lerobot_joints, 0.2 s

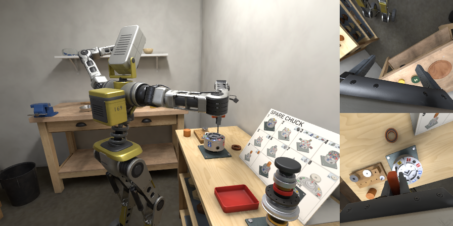R joints 69 86 -62 110 92 -97 -104, 357 -416 166, -1 1 -100, -78 -62 0, 15. L joints -3 131 30 102 136 -101 29, 331 316 410, 0 0 -100, 0 100 0, 110. Torso joints 434. Base. Camera -552 -799 509, 74 60 -28, 62 -78 -3
{"right_j1.pos": 68.5, "right_j2.pos": 85.8, "right_j3.pos": -62.4, "right_j4.pos": 110.4, "right_j5.pos": 91.7, "right_j6.pos": -96.7, "right_j7.pos": -104.2, "right_grip.pos": 14, "left_j1.pos": -3.3, "left_j2.pos": 131.3, "left_j3.pos": 30.1, "left_j4.pos": 101.5, "left_j5.pos": 136.4, "left_j6.pos": -100.7, "left_j7.pos": 28.9, "left_grip.pos": 100, "t1.pos": 434.3, "forward.pos": 0.0, "left.pos": 0.0, "turn_left.pos": 0.0}

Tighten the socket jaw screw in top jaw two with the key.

{"right_j1.pos": 67.4, "right_j2.pos": 86.2, "right_j3.pos": -61.4, "right_j4.pos": 110.6, "right_j5.pos": 91.8, "right_j6.pos": -96.0, "right_j7.pos": -74.0, "right_grip.pos": 0, "left_j1.pos": -3.4, "left_j2.pos": 131.4, "left_j3.pos": 30.1, "left_j4.pos": 101.4, "left_j5.pos": 136.5, "left_j6.pos": -100.8, "left_j7.pos": 28.9, "left_grip.pos": 100, "t1.pos": 434.2, "forward.pos": 0.0, "left.pos": 0.0, "turn_left.pos": 0.0}
